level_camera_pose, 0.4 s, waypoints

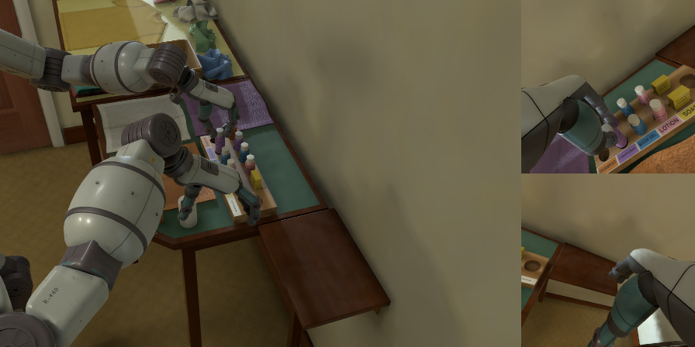R -63 901 846, 0 100 0, 100 0 5, 119, tips 21 -14 152, 30 130 154, 6 130 155. L -82 1022 1275, 4 100 1, -97 4 -23, 14, tips 22 -40 153, 30 -74 155, 6 -74 155. Base. Camera 1134, 2 68 73, 100 -3 0
R484725461500600500600500505119t500500500i500500500m500500500 L480756569504600501403504477014t500500500i500500500m500500500 B500500500

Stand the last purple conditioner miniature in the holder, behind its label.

L480758569504600501403504477012t500499500i500501500m500501499
